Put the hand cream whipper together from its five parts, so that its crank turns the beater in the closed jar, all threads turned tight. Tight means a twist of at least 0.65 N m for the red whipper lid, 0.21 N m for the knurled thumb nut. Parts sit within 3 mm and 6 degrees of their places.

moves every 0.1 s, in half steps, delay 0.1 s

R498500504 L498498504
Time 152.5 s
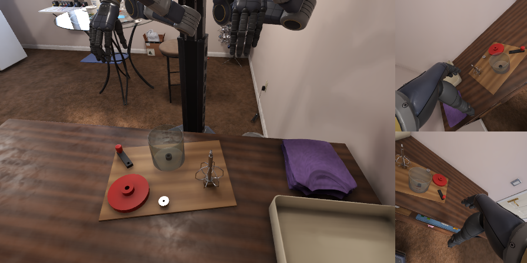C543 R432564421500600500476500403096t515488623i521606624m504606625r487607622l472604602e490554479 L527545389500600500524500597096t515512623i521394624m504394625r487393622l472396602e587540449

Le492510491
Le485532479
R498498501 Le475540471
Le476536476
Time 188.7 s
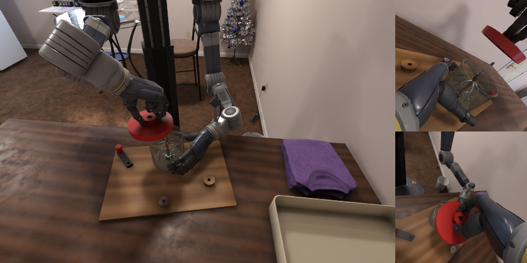C543 R472583357500600500574500567027t516525624i524567625m505566625r490542556l478542551e413563392 L480622363405530505505500600096t515528614i521379614m504378616r488377611l471382591e521616464

R528520542500478500500e504498499
R518512527500488500500e507500499
R508504512500494500500e504498502
R502500506502498499500
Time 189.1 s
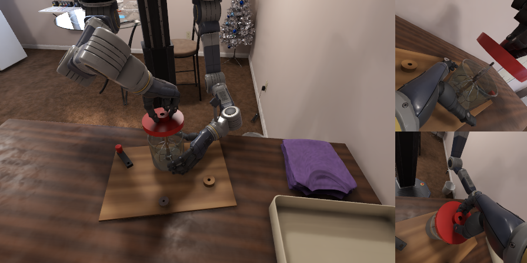C543 R476586363500600500566500576027t516525624i524567625m505566625r490542556l478542551e414563392 L480622363405530505505500600096t515528614i521379614m504378616r488377611l471382591e521616464

hold
hold
hold
Lt500495503i500504503m500506504r500505504l500503503
hold
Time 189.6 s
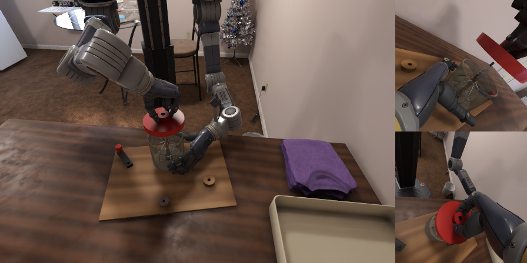C543 R476586363500600501566499575027t516525624i524567625m505566625r490542556l478542551e414563392 L480622363405530505505500600096t515527615i521380615m504379617r488378612l471382591e521616464

Li500504503m500506503r500505504
Li500504503m500505503r500506504l500503503
Lt500499501i500504503m500505503r500506503l500504503
Lt500498501i500505503m500504503r500506503l501504504
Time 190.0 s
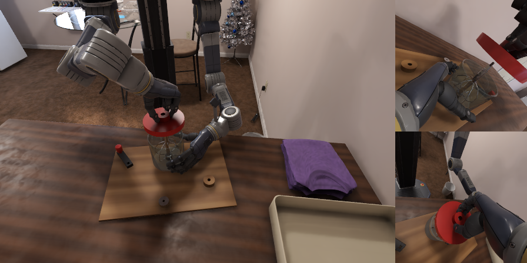C543 R476586363500600501566499575027t516525624i524567625m505566625r490542556l478542551e414563392 L480622363405530505505500600096t515522617i521385619m504387621r488386618l471387596e521616464

Lt500497502i500506503m500505503r500505503l500505503
Lt500496502i500505503m500505503r500504503l500505504
Li500504503m500505502r500504502l500505504
Lt500494503i500504502m500505501r500506501l500505504
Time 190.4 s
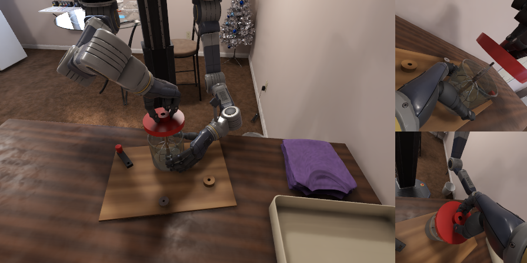C543 R476586363500600501566499575027t516525624i524567625m505566625r490542556l478542551e414563392 L480622363405530505505500600096t515519620i521390622m504392625r488391621l471392599e521616464

Lt500495503i500501501m500501500r500506500l500505503
Lt500495503m500499500r500506500l500504503
Lt500497501i500501500m500501500r500503500l500504502
Lt500483504i500511503m500507501r500503501
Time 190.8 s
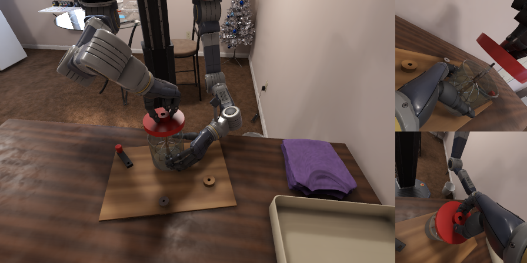C543 R477586363500600501566500575027t516525624i524567625m505566625r490542556l478542551e414563392 L480622363405530505505500600096t515515622i521391623m504393625r488397621l472399604e521616464

Lt501465504i499519505m500512501r500506501
Lt501452502i499525505m500515502r500508502
Lm500515501
Rt501528491i497484495m501487495r500501500 Lt501450502i499529505m500519500l500499500
hold
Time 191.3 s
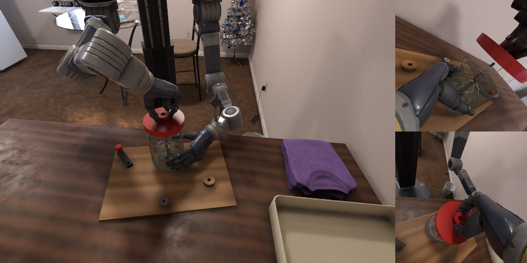C543 R477586363500600501566500575027t516525624i524567625m505566625r490542556l478542551e414563392 L480622363405530505505501600096t515512623i521394624m504395625r487398622l472403606e521616464

hold
hold
hold
R497500503
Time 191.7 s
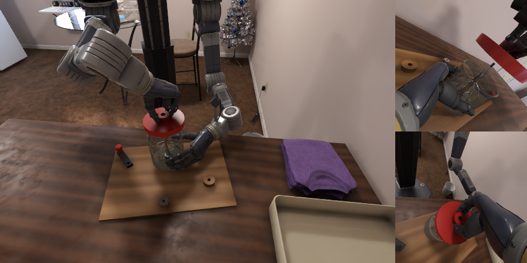C543 R477586363500600501566499575028t515524624i524567625m506567625r490543556l478542551e414563392 L480622363405530505505501600096t515512623i521394624m504396625r487398622l472402606e521616464

R495504504
R494512505
R492520507e487506500
R494532505e484506500
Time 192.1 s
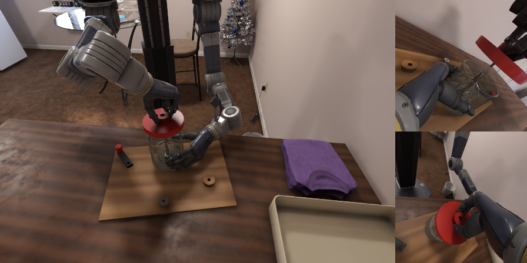C543 R476588364500600501566500575028t514524624i524567625m506567625r490543556l478542551e412565392 L480622363405530505505501600096t515512623i521394624m504396625r487398622l472402606e521616464

R497538503e491512502
R500540503t503529490e497516503
R498538501
R498530501
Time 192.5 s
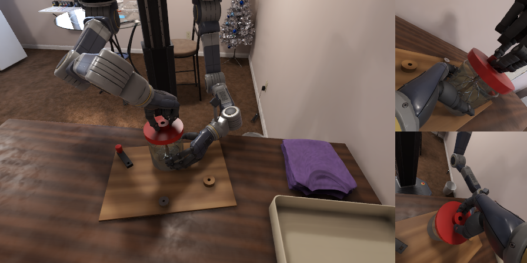C543 R475597364500600501566500575028t515524624i524567625m506567625r490543556l478542551e410568393 L480622363405530505505501600096t515512623i521394624m504396625r487398622l472402606e521617464

R500522503
R500514503
R500508503
Lt500450502i500528505
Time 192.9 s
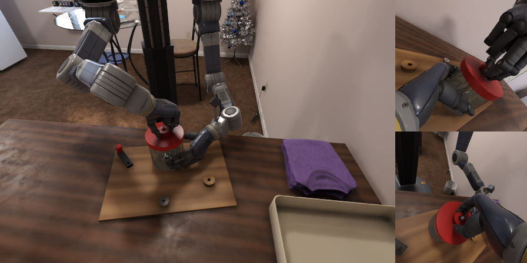C543 R475602364500600501566499575028t515524624i524567625m506567625r490543556l478542551e410571393 L480622363405530505505501600096t515512623i521394624m504396625r487398622l472402606e521616464

hold
hold
R498502501498526501500t505537485i497480493m499483493
R498502501498554501500t506539483i497479492m499481492
R498502501500578500500t507540483
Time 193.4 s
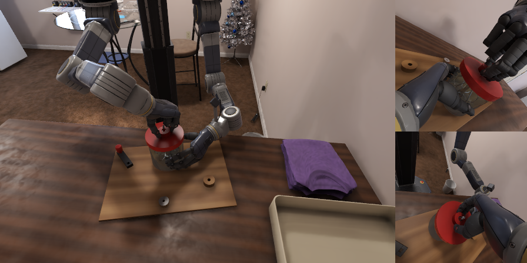C543 R475602364500600500571500570028t514525624i524567625m506567625r490543556l478542551e408572394 L480622363405530505505501600096t515512623i521394624m504396625r487398622l472402606e521616464

R498502501500598500500e432552532
R498502501500608500500
R498502501500608500500
R498502501498608501500 Lt499451502
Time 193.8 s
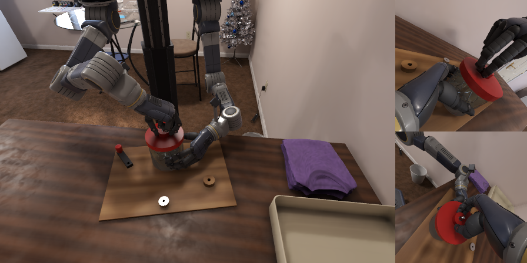C543 R475602364499600501600501498027t513525624i524566625m506567625r490543556l478542551e392585402 L480622363405530505505501600096t515512623i521394624m504396625r487398622l472402606e521616464

R498502501498608501500t509540482m499481491
R498502501500608500500e505512506
R498502501500610500500
R500502503498610501500
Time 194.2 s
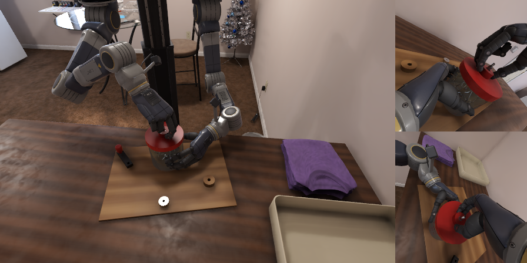C543 R475602364500600501567501426027t514525624i524567625m505566625r490543556l478542551e393588404 L480622363405530505505500600096t515512623i521394624m504396625r487398622l472402606e521616464

R500502503498608501500
R500502503498608501500e584484478
R500502503500606503500
R503500503501586502500e561444469
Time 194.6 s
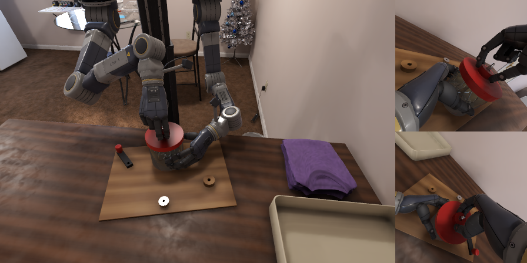C543 R475602364501600500502500400027t514525624i524567625m505566625r490543556l478542551e405587401 L480622363405530505505500600096t515512623i521394624m504396625r487398622l472402606e521616464

R503502503501566502500e519388452
R500502503500560503500e515370456
R497502503501566502500e532380473
R497504503503582500500e552378487
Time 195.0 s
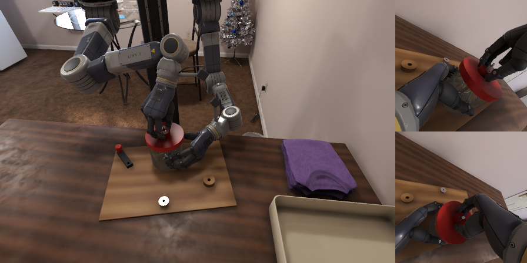C543 R475602364500600500443500418027t514525624i524567625m505567625r490543556l478542551e416561391 L480622363405530505505500600096t514512623i521394624m504396625r487398622l472402606e521616464

R498502501501594502500e569388501 Le499500498
R498502501500584500500e566424512 Le507502499
R498500501500560500500e547458512
R498500501500530500500 Lt500452503
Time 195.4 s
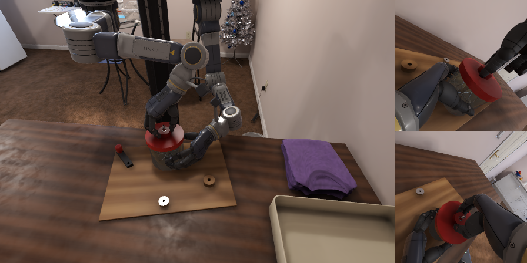C543 R475602364500600500405500467027t515525624i524567625m505567624r490543556l478542551e428543393 L480622363405530505506500600096t514512623i521394624m504396625r487398622l472402606e522616464

hold
hold
Rt506527491i498485495m500487495
Rt501507499i499496499m500497499
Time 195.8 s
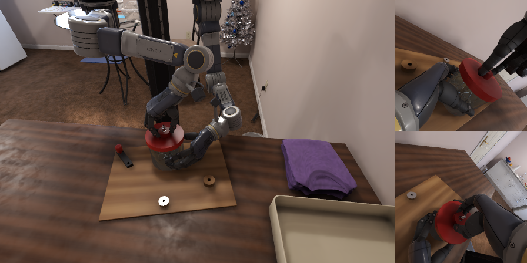C543 R475602364500600500403500475028t515524624i524567625m505567625r490543556l478542551e429543393 L480622363405530505505500600096t514513623i521395624m504396625r487399622l472402606e522616464

Rt500499500i500501500m500501500
Rt500498500i500502500m500502500
Rt500497500i500503500m500503500
Rt500494500i500505500m500505500r500500501l500500501
Rt501491500i500509500m501509500r500498503l500498504
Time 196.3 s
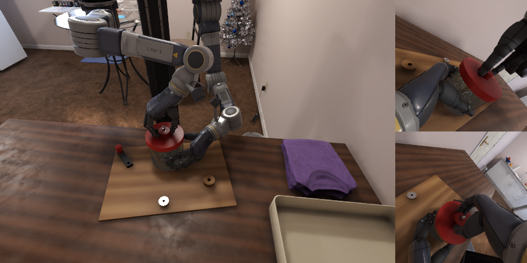C543 R475602364500600500403500475033t514522624i524570625m505570625r490543556l478542551e429543393 L480622363405530505505500600096t514513623i521395624m504396625r487399622l472402606e522616464

Ri500505500m501505500r500497504l500499503
Rt501494500r500497505l500499504
Rr500499506
Rl501498504
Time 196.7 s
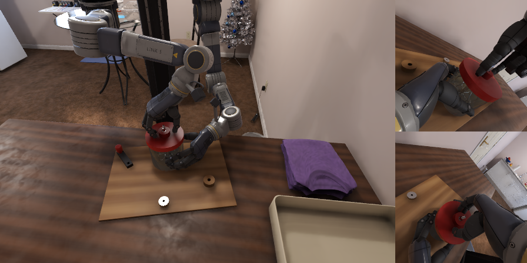C543 R475602364500600500403500475047t515514624i524576625m506576625r490539562l478540555e429543393 L480622363405530505505500600096t514513623i521395624m504396625r487399622l472402606e522616464

R500494503t500502500r500501504l501499504e504492502
R500490503t500508500i499497500m500498500r500501501l501499502e503484503
R498484501t501514499i499495500m500495499r500500497l501501498e503482503
R498484501500492500500t500501500i500501500m500501500r500500499l501500500e500478503 Lt501452503i499528505m501518501
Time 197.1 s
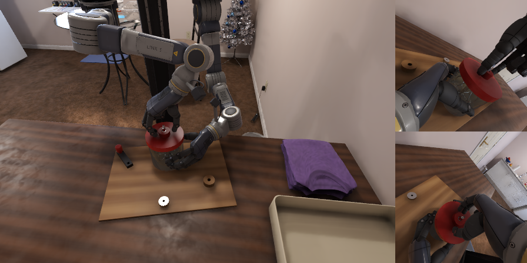C543 R475601364500600500403500475038t515521624i523574625m506574625r490540565l479539558e429540393 L480622363405530505505500600096t514513623i521395624m504396625r488399622l472402606e522616464

R498490501500470500500r500500501l500500502e487474500
R497496503500444500500t499494501l500500502e466472497
R497498503500418500500l500500501
R497498503502400499500e425470496
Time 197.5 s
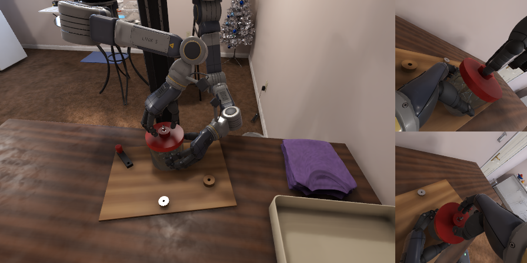C543 R475600364500600500416500446044t515518624i524576625m506576625r490540566l479539559e425535393 L480622363405530505505501600096t515513623i521395624m504397626r488399622l472402606e522616464

R498498501502394499500
R498498501500392500500e406480504
R500498503500392500500
R500498503500396497500e395496516
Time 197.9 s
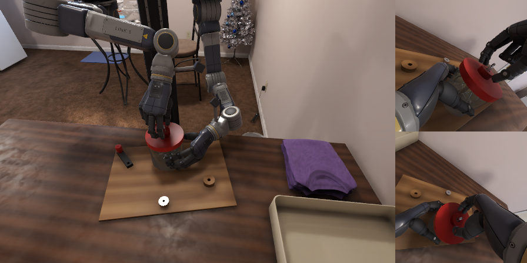C543 R475600364499600501493500400045t515517625i524577625m506576625r490540566l479539559e401529393 L480622363405530505505501600096t515513623i521395624m504397626r488399622l472402606e522616464

R500498503500400497500
R498498501500406497500e416520519
R500500500502416499500
R500498500502426499500
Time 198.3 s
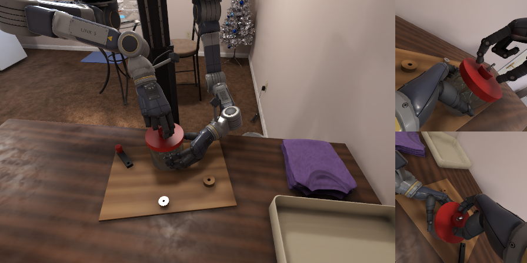C543 R475600364499600501561501421045t515517625i524577625m506576625r490540566l479539559e383532397 L480622363405530505505501600096t515513623i521395624m504397626r488399622l472402606e522616464

R500496500500432497500
R500498500500430497500e476550502
R500500500499428498500e493568495
R500498500499428498500e508598491
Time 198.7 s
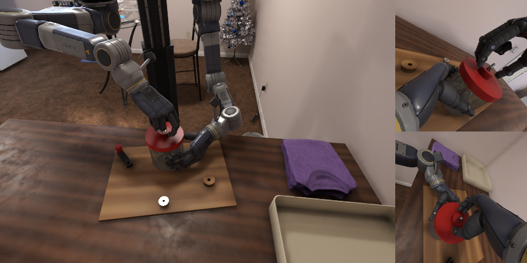C543 R475599364500600500593500463045t515517625i524577625m506576625r490540566l479539559e377543398 L480622363405530505505501600096t515513623i521395624m504397626r488399622l472402606e522616464

R498498501500420500500e534616487
R498502501498408501500e564596482
R500504503500412500500
R501500504500428500500
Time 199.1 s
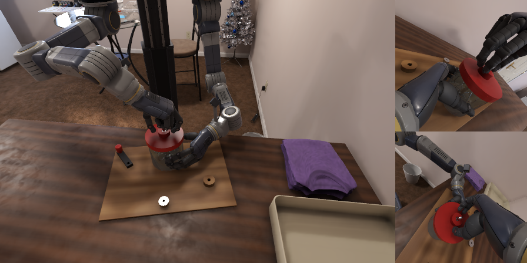C543 R475600364500600500598500519045t515517625i524577625m506576625r490540566l479539559e384561396 L480622363405530505505501600096t515513623i521395624m504397626r488399622l472402606e522616464

R500498503498452501500
hold
hold
R498498501500500500500
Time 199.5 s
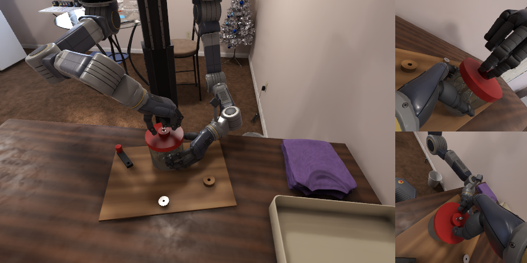C543 R475599364500600500589500546045t515517625i524577625m506576625r490540566l479539559e393562393 L480622363405530505505501600096t515513623i521395624m504397626r488399622l472402606e522616464

Rt500498500i500504500m500501500
Rt500484500i500519498m500511500r500501505l500500502
Rt499467496i499536492m500529496r498512532l501499516
Rt499457487i498542485m499544488r497549548l496523542
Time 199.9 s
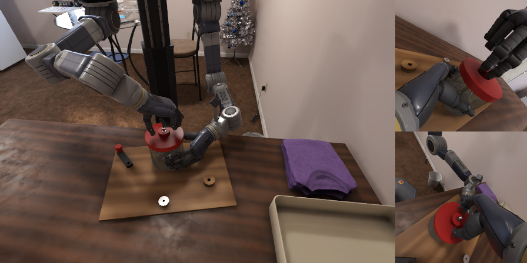C543 R475599364500600501588500547077t515501625i524596623m506589624r490541576l479538564e393562393 L480622363405530505505501600096t515513623i521395624m504397626r488399622l472402606e522616464

Rt500463483i497529488m498539485r496580533l492565536
Rt499479486i498518489r499576505l487581508 Lt501453503m500518500r501506501
Rt501492492m499511493r501544490l491560483
Rt501497496r501517492l500523485
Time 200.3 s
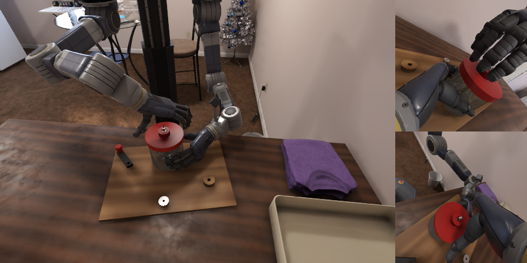C543 R475599364500600501588500547096t514465608i521628608m504628610r487626607l467616593e393562393 L480622363405530505505501600096t515513623i521395624m504397626r488399622l472402606e522616464

Rt501500499i500501500m500500501r501503499l503507493
R500502503t500504504i500496504m500495504r500495504l504499501
R500508503m500495504l502498503
R500516503i500494505m500496504r500495504
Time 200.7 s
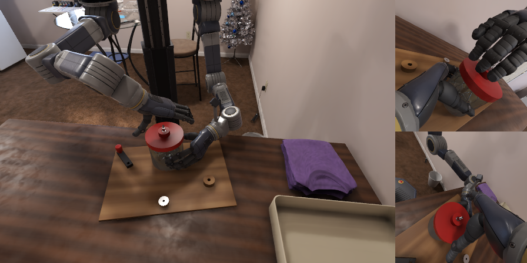C543 R475600364500600500589500547096t515466609i521627610m504627611r487627608l470621588e393562393 L480622363405530505505501600096t515513623i521395624m504397626r488399622l472402606e522616464

R500526503t500503503m500498502
R500530503t500505503i500496502m500498501
R500530503t500501501i500499500m500499500e501510502
R500526503t500503501i500497501m500498501
